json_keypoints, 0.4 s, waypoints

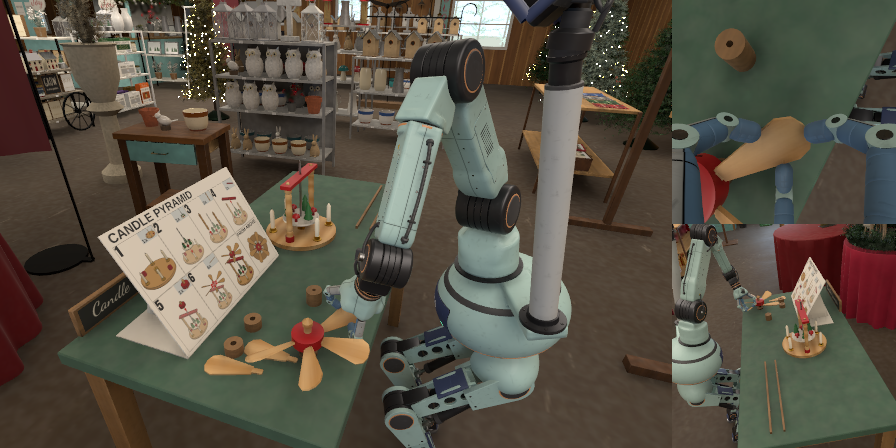R 285 191 54, 22 -46 -86, -89 26 -37, 44, tips 0 -31 133, 25 14 134, -26 15 133. Base. Camera 292 836 624, 4 -88 -47, -100 -6 2
{"arm": {"points": [258.6, 245.7, 156.9, 313.7, 182.4, 65.4, 256.4, 199.0, 41.8], "thumb": [0.0, -31.4, 132.8], "index": [25.0, 14.2, 133.5], "middle": [-26.0, 15.2, 133.2]}, "base": [0.0, 0.0, 0.000]}

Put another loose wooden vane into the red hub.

{"arm": {"points": [266.0, 217.2, 157.3, 329.3, 170.2, 63.5, 283.5, 171.0, 45.2], "thumb": [0.0, -9.3, 117.8], "index": [4.0, 0.3, 118.6], "middle": [-1.9, -6.6, 112.4]}, "base": [-0.1, 0.0, 0.000]}
